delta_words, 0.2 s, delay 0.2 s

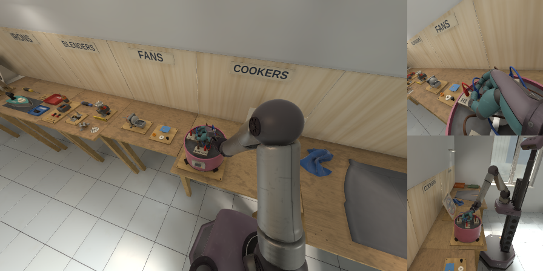R -47 613 489, -82 55 19, 16 -11 98, 0, tips 22 41 104, 18 59 108, 7 45 62, -10 43 56, -22 41 51. Base. Camera 795, 0 78 62, 100 0 0

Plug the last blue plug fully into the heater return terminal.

R right 1 down 8 near 2 tipnear 1t501523482i507470477m500500500r500500500l501500500 B500500500
